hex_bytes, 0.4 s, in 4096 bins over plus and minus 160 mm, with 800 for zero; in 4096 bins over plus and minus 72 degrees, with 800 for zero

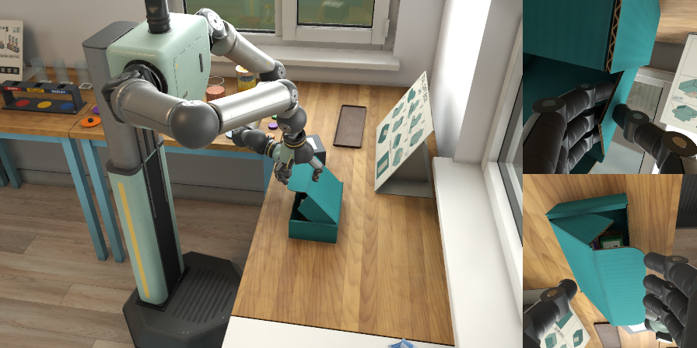R 85 890 1182, 13 96 25, -96 5 28, 64, tips 0 -42 145, 23 40 147, 0 40 147, -23 40 146. L 137 996 1353, 80 13 -59, 58 9 81, 0, tips 0 11 143, 23 -5 146, 0 -5 146, -23 -6 146. Base. Camera 1913, -2 60 80, 100 3 0

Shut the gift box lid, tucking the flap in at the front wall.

4977A7A007958AA7887998008008008008008008008008008008008008008137F6800800800FFF800800800800800800800800800800800800800800800
